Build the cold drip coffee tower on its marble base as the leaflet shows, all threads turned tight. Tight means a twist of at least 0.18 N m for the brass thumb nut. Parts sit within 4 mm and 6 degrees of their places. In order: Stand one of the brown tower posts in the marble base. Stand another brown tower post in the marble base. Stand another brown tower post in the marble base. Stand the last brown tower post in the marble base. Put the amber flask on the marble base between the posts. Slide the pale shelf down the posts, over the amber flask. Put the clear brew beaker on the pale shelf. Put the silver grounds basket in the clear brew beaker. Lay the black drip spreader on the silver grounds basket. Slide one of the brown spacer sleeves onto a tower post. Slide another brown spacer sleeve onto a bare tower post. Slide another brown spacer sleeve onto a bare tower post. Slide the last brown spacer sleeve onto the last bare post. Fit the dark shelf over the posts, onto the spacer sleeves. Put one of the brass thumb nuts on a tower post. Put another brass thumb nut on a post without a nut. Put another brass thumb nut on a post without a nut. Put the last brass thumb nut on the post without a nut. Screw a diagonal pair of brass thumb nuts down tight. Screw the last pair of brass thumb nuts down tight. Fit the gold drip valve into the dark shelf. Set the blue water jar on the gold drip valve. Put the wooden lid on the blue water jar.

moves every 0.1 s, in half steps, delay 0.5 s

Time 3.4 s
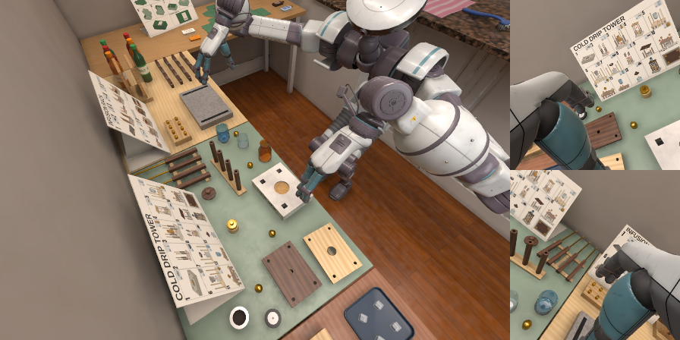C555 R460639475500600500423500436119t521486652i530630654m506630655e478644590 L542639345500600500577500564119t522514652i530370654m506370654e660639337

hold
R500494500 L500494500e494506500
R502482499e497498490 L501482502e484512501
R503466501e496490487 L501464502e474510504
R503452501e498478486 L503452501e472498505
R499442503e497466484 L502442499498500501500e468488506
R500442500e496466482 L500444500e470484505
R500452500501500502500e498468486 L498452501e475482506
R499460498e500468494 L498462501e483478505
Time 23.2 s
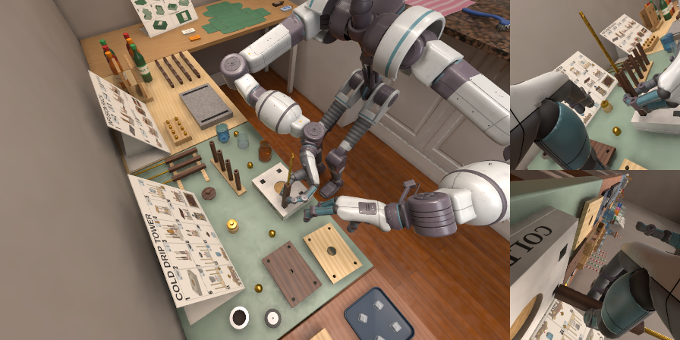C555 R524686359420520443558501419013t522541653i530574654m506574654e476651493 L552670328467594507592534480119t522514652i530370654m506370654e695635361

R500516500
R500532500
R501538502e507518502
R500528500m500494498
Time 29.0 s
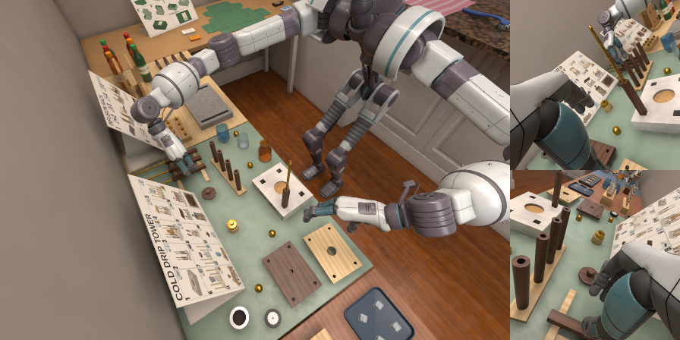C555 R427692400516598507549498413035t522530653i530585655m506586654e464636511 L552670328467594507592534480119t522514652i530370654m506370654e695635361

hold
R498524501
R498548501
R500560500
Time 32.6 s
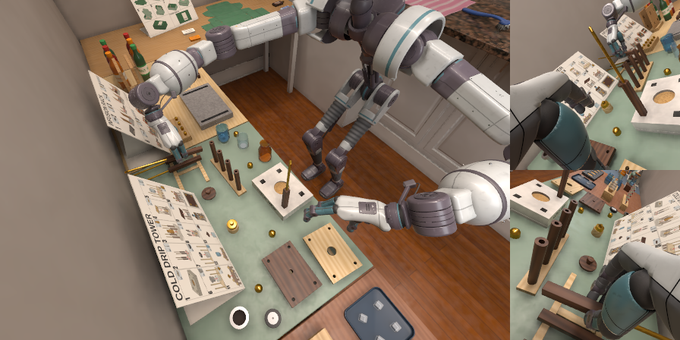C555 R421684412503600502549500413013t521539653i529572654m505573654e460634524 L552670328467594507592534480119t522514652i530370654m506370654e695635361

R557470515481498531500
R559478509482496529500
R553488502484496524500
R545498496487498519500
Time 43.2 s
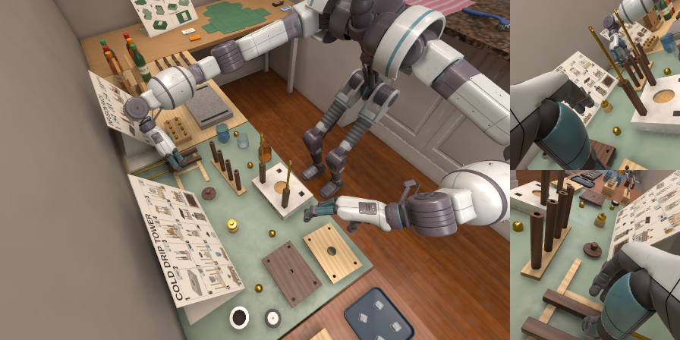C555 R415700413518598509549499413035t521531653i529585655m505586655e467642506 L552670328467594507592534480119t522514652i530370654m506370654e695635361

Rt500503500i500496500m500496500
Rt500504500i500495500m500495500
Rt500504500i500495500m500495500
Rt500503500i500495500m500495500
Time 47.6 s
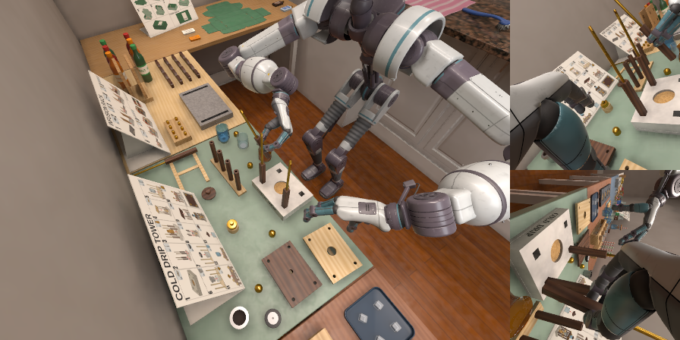C555 R507670404428548449557498418013t522539653i530572654m506573655e468670545 L552670328467594507592534480119t522514652i530370654m506370654e695635361

R575526413492498513500e558530406
R562532424493498511500e552524427
R545538444496498508500
R522528470
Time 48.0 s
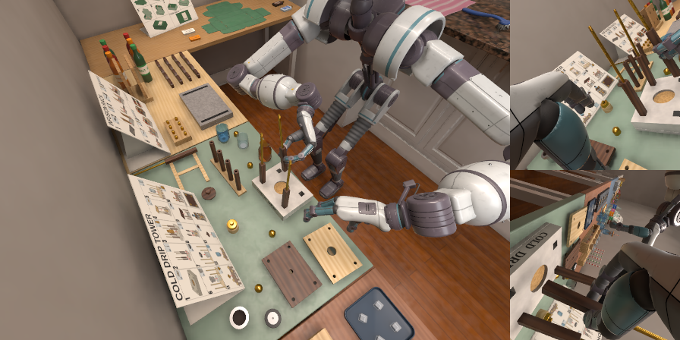C555 R526672390423532445558499418013t522539653i530572654m506573655e478682525 L552670328467594507592534480119t522514652i530370654m506370654e695635361

hold
R498502501
hold
hold
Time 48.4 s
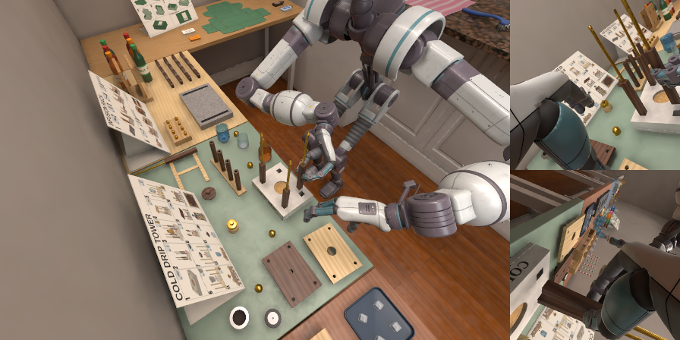C555 R540677374421522443558500419013t522539653i530572654m506573655e490688506 L552670328467594507592534480119t522514652i530370654m506370654e695635361

R499506498501502502500
R502510499499504504500
R502514499
R500512500
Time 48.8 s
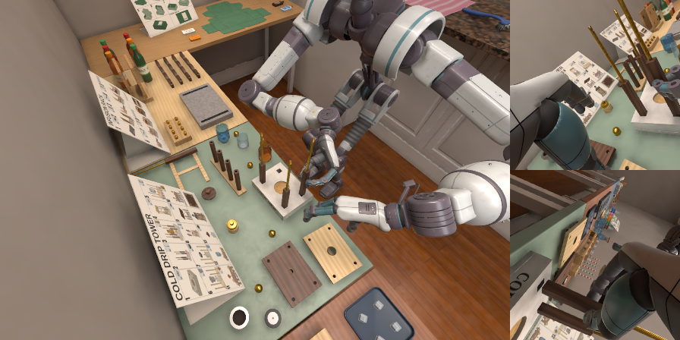C555 R542680372421521443559500419013t522539653i530572654m506573655e493690503 L552670328467594507592534480119t522514652i530370654m506370654e695635361

R498508501500502500500
hold
hold
R500518500
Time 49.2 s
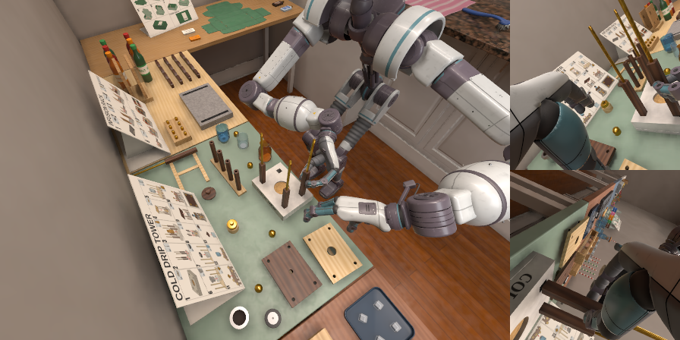C555 R542681372420520444557501418013t522539653i530572654m506573655e494690503 L552670328467594507592534480119t522514652i530370654m506370654e695635361

R500534500
R500540500e504512511
R500526500
R500514500
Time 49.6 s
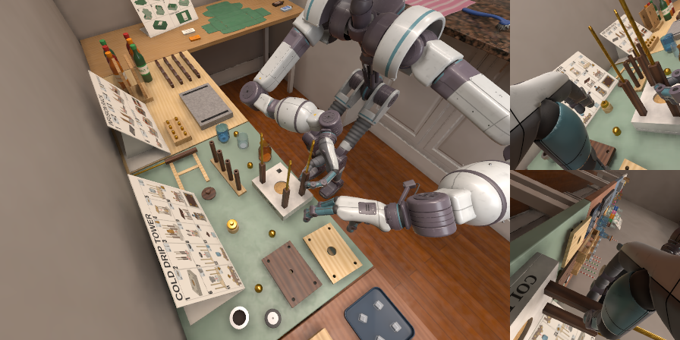C555 R542682372419520445557501418013t522539653i530572654m506573655e494692503 L552670328467594507592534480119t522514652i530370654m506370654e695635361

hold
hold
hold
Rt502513496i499492497m500495498
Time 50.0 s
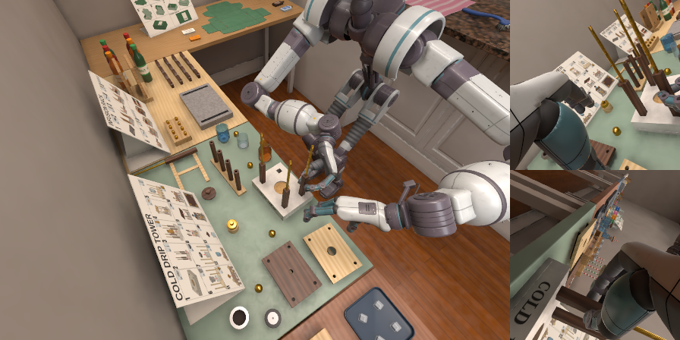C555 R542688372419520445556501417013t522539653i530572654m506573655e495694505 L552670328467594507592534480119t522514652i530370654m506370654e695635361

Rt501504499i500497499m500498499
Rt500499500i500501500m500501500
hold
Ri500501500m500501500
Rt500499500i500501500m500501500
Rt500497500i500503500m500503500
Rt500493500i500509500m500509500
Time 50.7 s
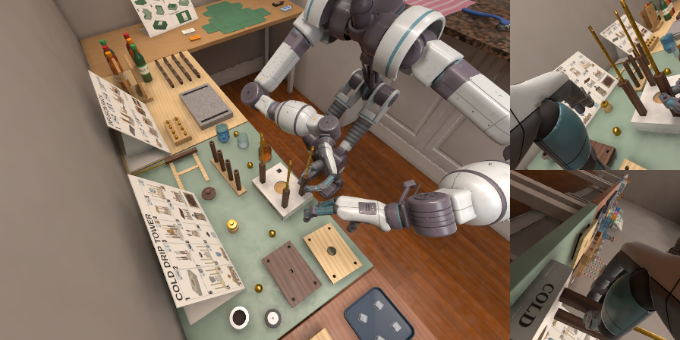C555 R542689372419520445557501418015t522538653i530573654m506573655e495694506 L552670328467594507592534480119t522514652i530370654m506370654e695635361

Rt500492500i500510500m500510500
Rt500495500
Rt500499500
hold
R503496503
R522478518
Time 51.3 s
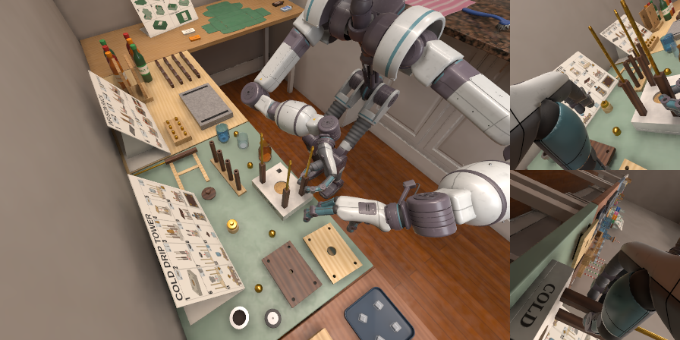C555 R542689372419520445557501418023t521534653i530577654m506578655e495694506 L552670328467594507592534480119t522514652i530370654m506370654e695635361

R539458536501500497500i500501500
R524454562507500489500e490494509
R487462579512502479500e470488537
R456470594517502474500e455482563
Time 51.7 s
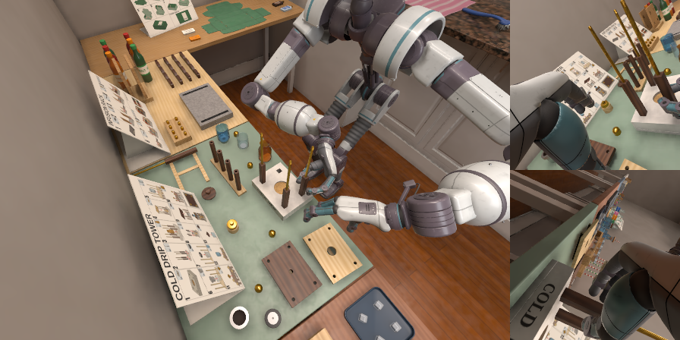C555 R542689372419520445557501418034t521530653i530585654m506585655e495694506 L552670328467594507592534480119t522514652i530370654m506370654e695635361

R443472598518504469500e451480576
R435474594518504469500e448474581
R429478587519504469500e447468586
R420482578519504469500e446462588
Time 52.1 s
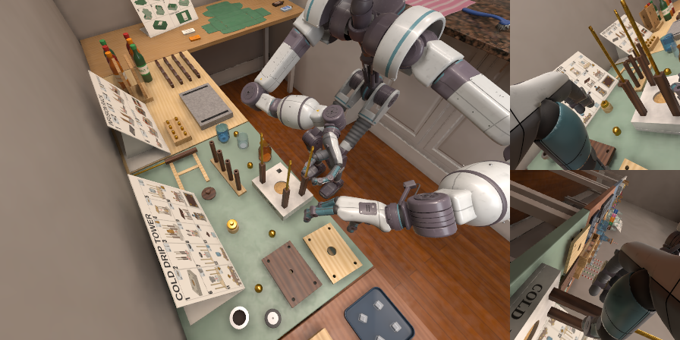C555 R546682380420525445557501418035t521530653i530586655m506585655e496694506 L552670328466594507592534480119t522514652i530370654m506370654e695635361

R410484568519504469500
R401488559519504469500 L500500500
R394490548519504469500
R387494542519504469500
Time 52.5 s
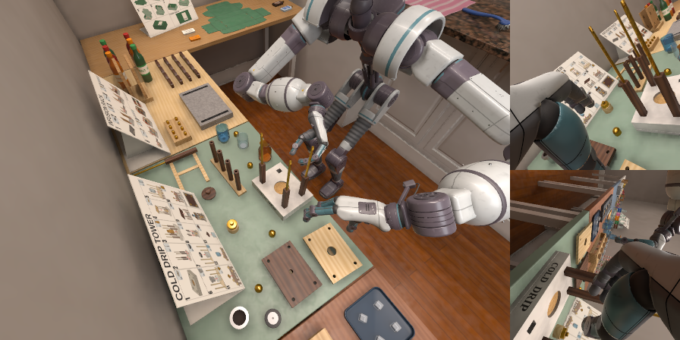C555 R535678399427546450556499417035t521530653i530586655m506585655e486690520 L552670328466594507592534480119t522514652i530370654m506370654e695635361

R384496539518502469500
R382496537518502469500
R381494535518502469500
R381496535519504469500
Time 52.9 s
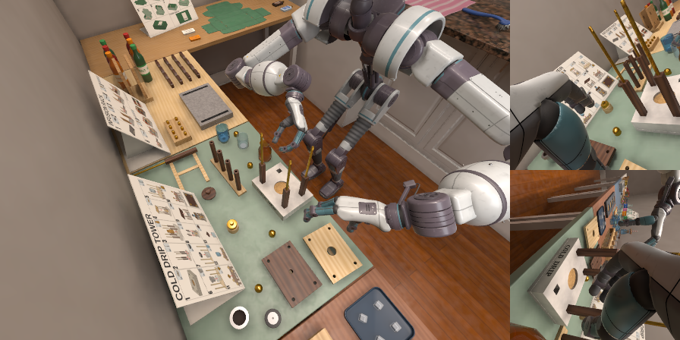C555 R518676413438567459554499416035t521530653i530586655m506585655e475682538 L552670328466594507592534480119t522514652i530370654m506370654e695635361

R384496537519504469500
R384498537518504471500
R384498537518502471500
R383498535518502471500
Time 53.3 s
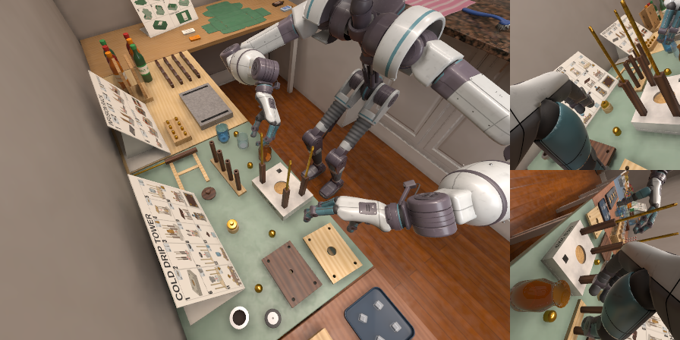C555 R496676421453583469553498415035t521530653i530586655m506585655e469671555 L552670328466594507592534480119t522514652i530370654m506370654e695635361

R383496535518502469500
R386502532518504471500e488474483
R385504528519504473500e487472471
R390514516517502476500e487476454
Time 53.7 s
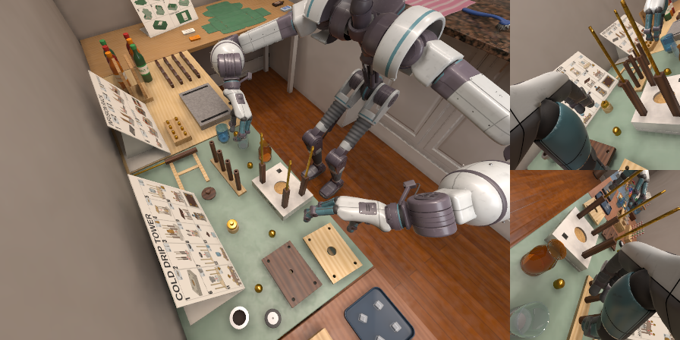C555 R474676428471594481551498414035t521530653i530586655m506585655e466663564 L552670328466594507592534480119t522514652i530370654m506370654e695635361

R392522505516502476500e489482438
R398534488513502481500e490484423
R402542476512502486500
R406552462511502488500
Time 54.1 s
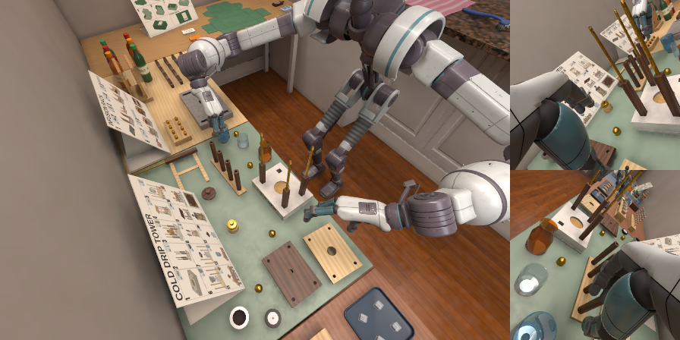C555 R451676435491599493550498413035t521530653i530586655m506585655e464658564 L552670328467594507592534480119t522514652i530370654m506370654e695635361

R410556455510502491500
R423550455508502493500
R437542461507502496500
R447536466506500498500
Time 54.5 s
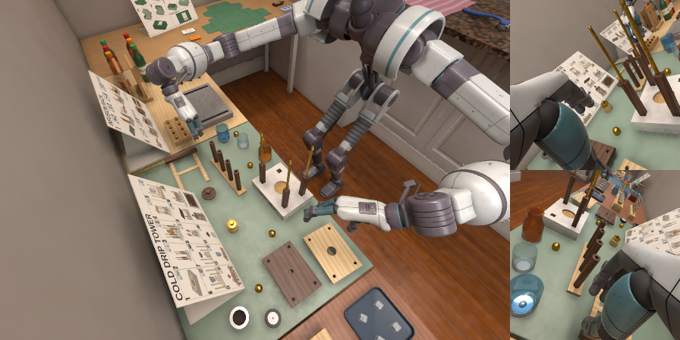C555 R431681436508600502549498413035t521530653i530586655m506585655e462654553 L552670328467594507592534480119t522514652i530370654m506370654e695635361

R461528477504500501500
hold
hold
hold
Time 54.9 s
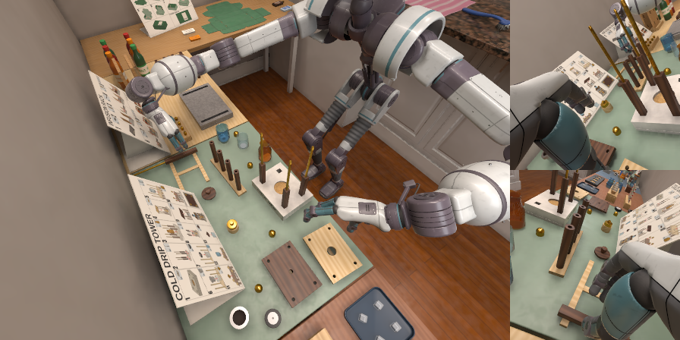C555 R414691428517598508548498412035t521530653i530586655m506585655e462650529 L552670328467594507592534480119t522514652i530370654m506370654e695635361

hold
R499526498
R499550498500500500500
R500562500
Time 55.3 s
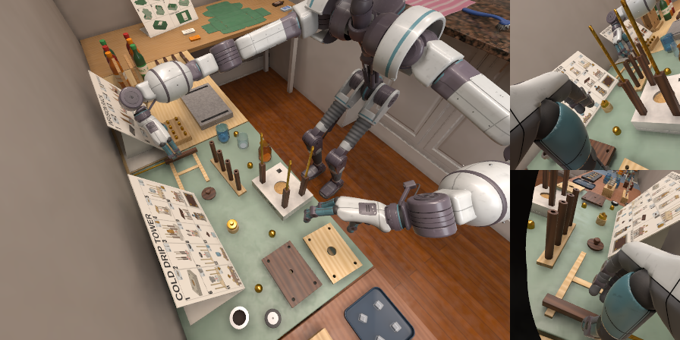C555 R408695424519598509548499412035t521530653i530586655m506585655e465643512 L552670327467594507592534480119t522514652i530370654m506370654e695635361

R499550498
R500530500
hold
hold
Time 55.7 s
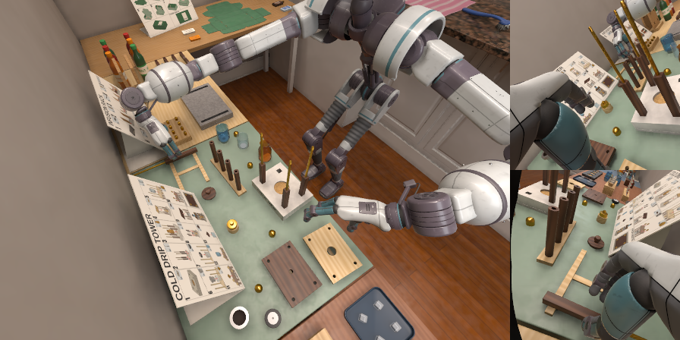C555 R408698424518598510548500412035t521530653i530586655m506585655e465644513 L552670328466594507592534480119t522514652i530370654m506370654e695635361

R500500500t500501500i500499500m500497499
Rt500504500i500495500m500494499
Rm500495500
Rt500504500i500495500m500496500
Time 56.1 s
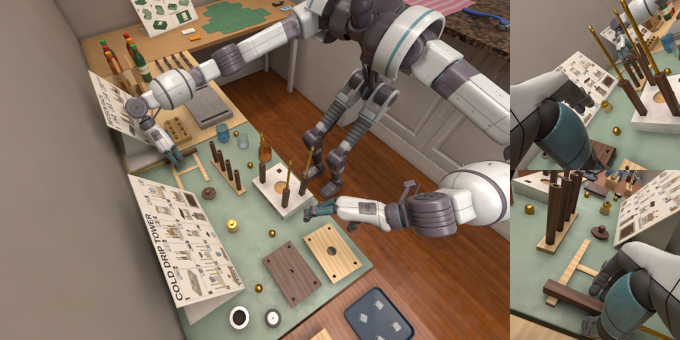C555 R408707424518598510548499412035t521530653i530586655m506585655e467647510 L552670328467594507592534480119t522514652i530370654m506370654e695635361

Rt500503500i500495500m500496500
Rt500503500i500495500m500495500
Rt500503500i500495500m500495500
Rt500504500i500495500m500501500
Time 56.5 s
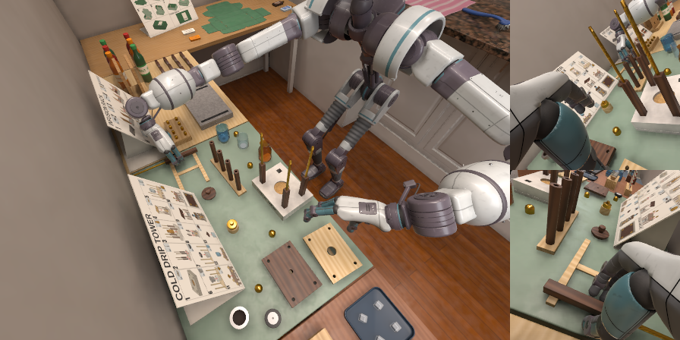C555 R408707424518598510548500412029t521532653i530583655m506581654e467647510 L552670328467594507592534480119t522514652i530370654m506370654e695635361

Rt500504500i500495500
Rt500504500i500499500
Rt500502499i500497499m500498500
Rt501509497i500493497m500495498
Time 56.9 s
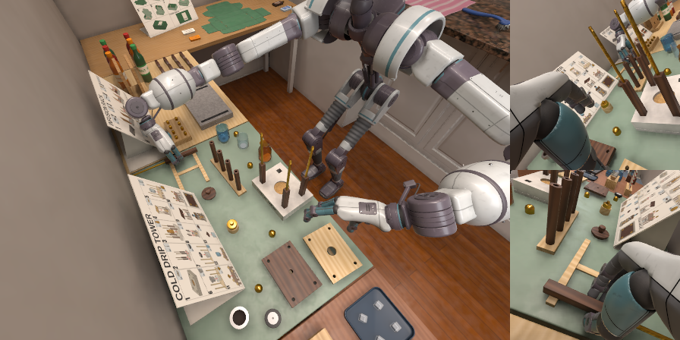C555 R408707424518598510548500412020t522536653i530577655m506576655e467647510 L552670328467594507592534480119t522514652i530370654m506370654e695635361

Rt501515495i499488496m500493498
Rt501516495m500494498
hold
Ri500489496
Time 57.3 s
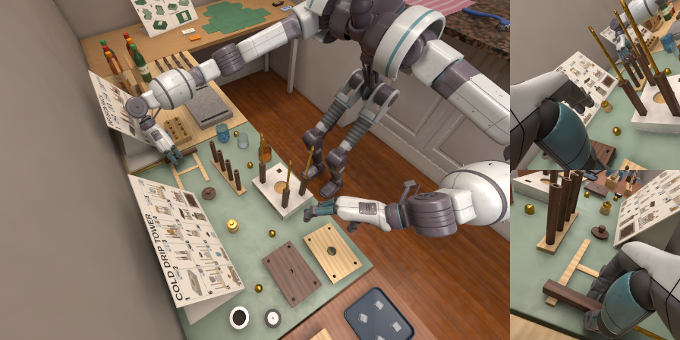C555 R408707424518598510548500412017t522539653i530575655m506578654e467647510 L552670328467594507592534480119t522514652i530370654m506370654e695635361

hold
hold
R509464501497500505500e483502545
R521430506495500510500
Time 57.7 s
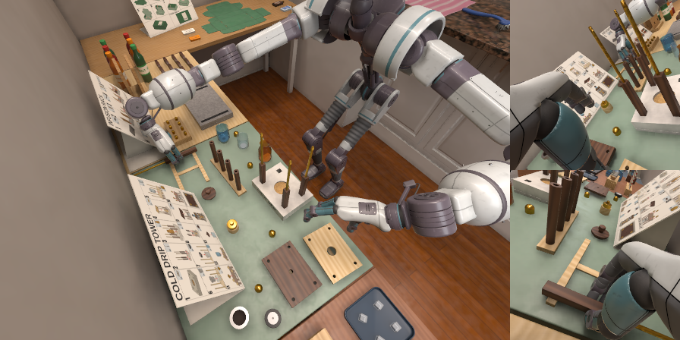C555 R408707424518598510548500412013t521540652i529573654m506574654e467647510 L552670328467594507592534480119t522514652i530370654m506370654e695635361

R533414513490498516500
R545426515487498519500
R553432515484498522500
R562426516483498524500
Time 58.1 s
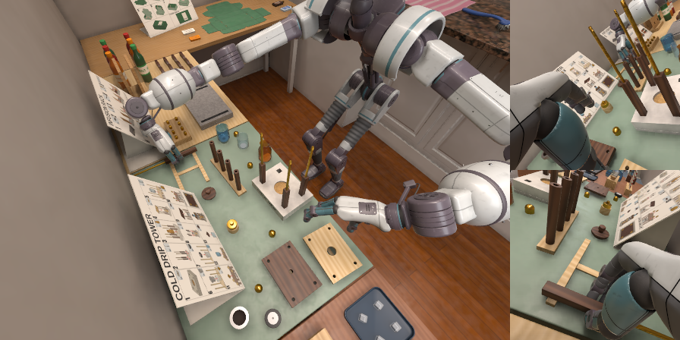C555 R408707424518598510548500412013t521540652i530573654m506574654e467647510 L552670328467594507592534480119t522514652i530370654m506370654e695635361

R572420517479498528500
R580422515479498532500
R587434508479496532500e504504591
R592450498479496532500
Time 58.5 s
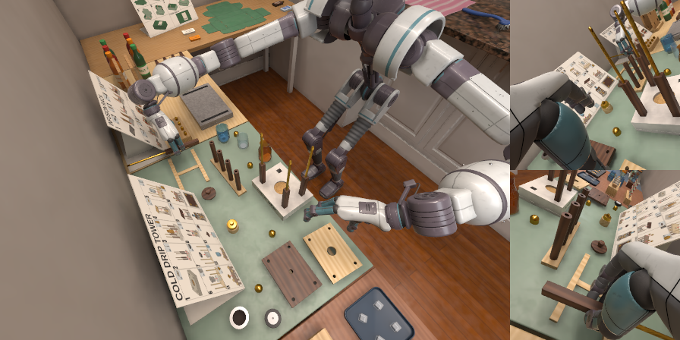C555 R415692426506600504549500413013t521540652i530573654m506574654e462650529 L552670328466594507592534480119t522514652i530370654m506370654e695635361

R597466488480496529500
R602484478480496529500
R607496473481496531500
R611506467479498532500
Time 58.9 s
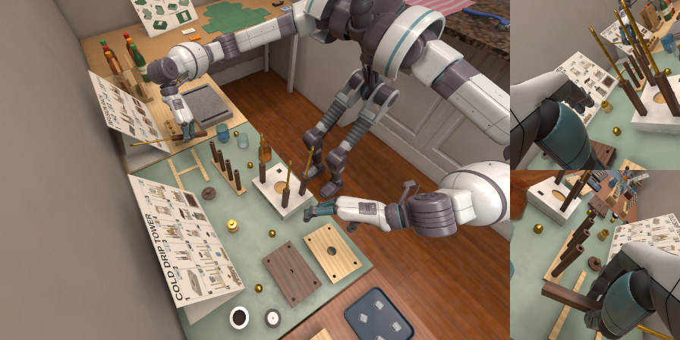C555 R428677429484598490550500413013t521540652i530573654m506574654e461654551 L552670328466594507592534480119t522514652i530370654m506370654e695635361

R614508464479498532500
R614512464479496532500t503515495
R612512463481496531500
R612514463481496531500
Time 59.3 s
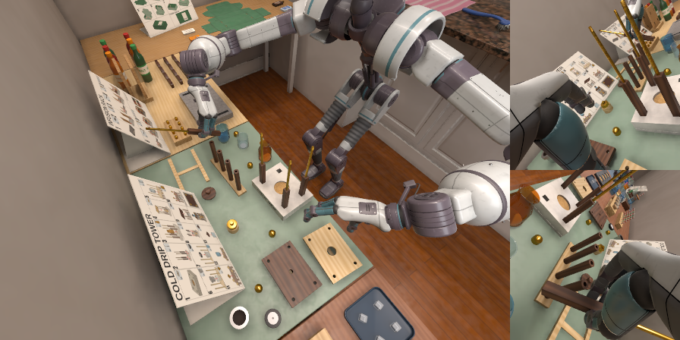C555 R446670425464590477552499415013t521540652i530573654m506574654e463656563 L552670328466594507592534480119t522514652i530370654m506370654e695635361

R612512463481496533500
R613514464479496534500
R612512463479498534500
R610514463479498534500e545576444
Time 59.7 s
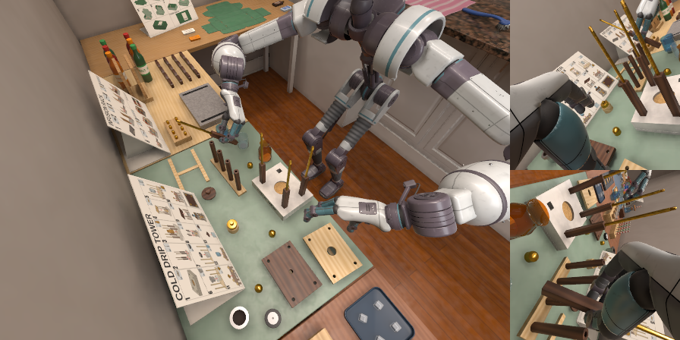C555 R468672418445576464553499415013t522540652i530573654m506574654e466663564 L552670328466594507592534480119t522514652i530370654m506370654e695635361

R609514461481498533500
R609514461481496533500
R606516464481496531500
R587526470483498526500
